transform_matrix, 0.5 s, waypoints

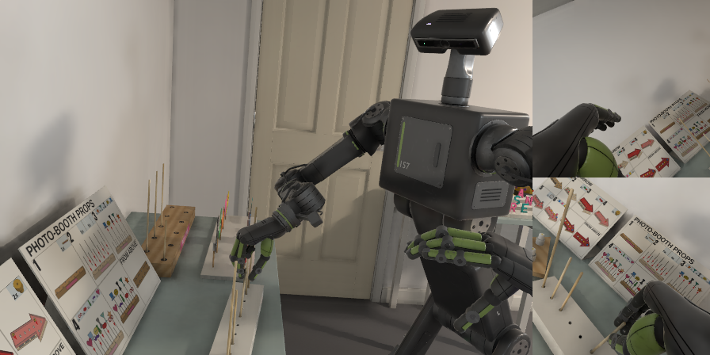R 503 -59 903, 24 6 -97, 96 -14 23, 5, tips 14 32 125, 16 56 126, 4 48 120, -10 40 66, -22 38 59. L 446 423 1107, 55 -56 -62, -43 44 -79, 96, tips 15 12 123, 21 -106 124, 4 -106 125, -13 -107 122, -28 -104 102. Base. Camera 902 817 1371, -43 -87 -24, -90 42 8
right matrix: 0.123 0.962 0.243 0.503 0.988 -0.142 0.062 -0.059 0.095 0.233 -0.968 0.903; gripper: 0.005; thumb: 0.014 0.032 0.125; index: 0.016 0.056 0.126; middle: 0.004 0.048 0.120; ring: -0.010 0.040 0.066; little: -0.022 0.038 0.059
left matrix: -0.714 -0.435 0.549 0.446 -0.700 0.438 -0.563 0.423 0.004 -0.787 -0.617 1.107; gripper: 0.096; thumb: 0.015 0.012 0.123; index: 0.021 -0.106 0.124; middle: 0.004 -0.106 0.125; ring: -0.013 -0.107 0.122; little: -0.028 -0.104 0.102
base: 0.000 0.000 0.000

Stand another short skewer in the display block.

right matrix: 0.123 0.962 0.243 0.503 0.988 -0.142 0.062 -0.059 0.094 0.233 -0.968 0.903; gripper: 0.000; thumb: 0.016 0.042 0.122; index: 0.016 0.055 0.126; ring: -0.010 0.040 0.067; little: -0.021 0.038 0.059
left matrix: -0.714 -0.435 0.549 0.446 -0.700 0.438 -0.564 0.423 0.005 -0.787 -0.617 1.107
